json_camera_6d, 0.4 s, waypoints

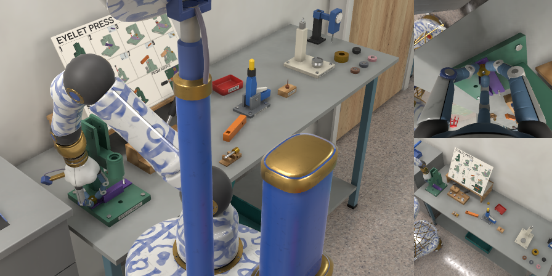R -310 162 1538, 11 72 68, 16 -69 70, 17, tips 0 -15 146, 16 4 146, -12 12 146. Base. Camera 1033, -2 -83 -56
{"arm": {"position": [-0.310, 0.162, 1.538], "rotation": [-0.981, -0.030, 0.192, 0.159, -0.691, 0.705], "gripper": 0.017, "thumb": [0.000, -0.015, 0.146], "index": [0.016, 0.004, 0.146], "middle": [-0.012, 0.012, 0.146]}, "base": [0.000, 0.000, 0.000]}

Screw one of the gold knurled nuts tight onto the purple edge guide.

{"arm": {"position": [-0.310, 0.159, 1.539], "rotation": [-0.993, 0.105, 0.051, -0.035, -0.689, 0.724], "gripper": 0.021, "thumb": [0.000, -0.018, 0.145], "index": [0.019, 0.006, 0.146], "middle": [-0.013, 0.013, 0.146]}, "base": [0.000, 0.000, 0.000]}
